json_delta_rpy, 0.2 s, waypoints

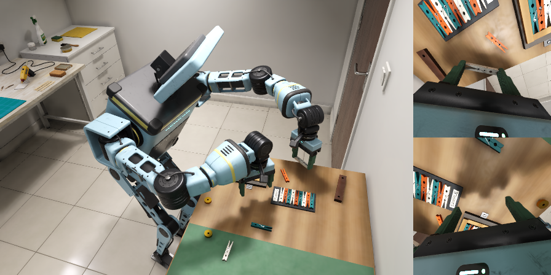R 555 -60 70, 0 1 -100, -61 -79 -1, 100. L 654 146 85, 0 0 -100, -89 45 0, 72. Base. Camera 858 -768 913, -46 64 -62, 84 54 -6

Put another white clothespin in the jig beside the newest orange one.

{"right": {"position": {"x": 30.2, "y": -41.0, "z": -1.0}, "rotation": {"roll": 0.0, "pitch": 0.0, "yaw": -18.0}}, "left": {"position": {"x": -45.3, "y": -19.0, "z": 0.0}, "rotation": {"roll": -0.2, "pitch": 0.5, "yaw": -6.0}, "grip": 0.60}, "base": {"forward": 0.0, "left": -0.1, "turn_left": 0.0}}
